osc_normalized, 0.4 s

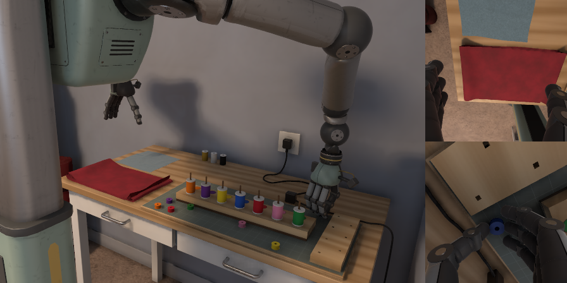R 527 -437 37, -3 1 -100, -91 41 3, 17, tips 0 -17 144, 23 15 146, 0 18 147, -23 15 146. L 480 318 213, 0 0 -100, 0 -100 0, 126, tips 0 76 145, 23 -74 147, 0 -74 147, -23 -74 147. Base. Camera -423 -632 501, 82 50 -28, 53 -85 3

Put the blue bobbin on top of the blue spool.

[-0.109, 0.174, 0.414, 0.002, 0.009, 0.176, 0.97, 0.000, 0.000, 0.000, 0.000, -0.006, -0.001, 0.000, 0.000, 0.000, 0.000, -0.006, -0.001, 0.000, 0.000, 0.000, 0.000, 0.000, 0.000, -1.00, 0.000, 0.000, 0.000, 0.000, 0.000, 0.000, 0.000, 0.000, 0.000, 0.000, 0.000, 0.000, 0.000, 0.000, 0.000]
